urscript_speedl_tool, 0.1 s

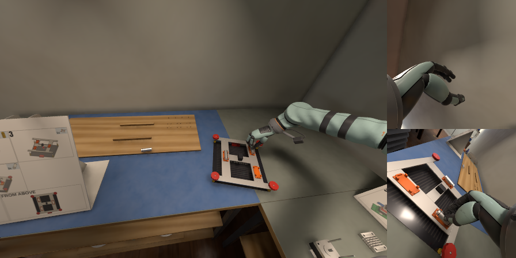R 283 426 377, 1 100 1, -99 1 12, 0, tips 12 34 104, 20 41 105, 5 41 104. L -476 32 286, -38 57 73, 27 82 -51, 43, tips 13 -11 104, 20 -67 106, 5 -67 105. Base. Head -12 30. Camera 484, 3 66 75, 100 -4 0

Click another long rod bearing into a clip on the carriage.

speedl(in_tool([-0.003, 0.004, 0.001, 0.00, 0.00, 0.00]), a=5) # right
rq_move(255) # right
set_thumb([0.000, 0.000, 0.000]) # right
set_index([0.000, 0.000, 0.000]) # right
set_middle([0.000, 0.000, 0.000]) # right
speedl(in_tool([0.000, 0.000, 0.000, 0.00, 0.00, 0.00]), a=5) # left
rq_move(119) # left
set_thumb([0.000, 0.000, 0.000]) # left
set_index([0.000, 0.000, 0.000]) # left
set_middle([0.000, 0.000, 0.000]) # left
set_base([0.000, 0.000, 0.00])
set_head([0.00, 0.00])
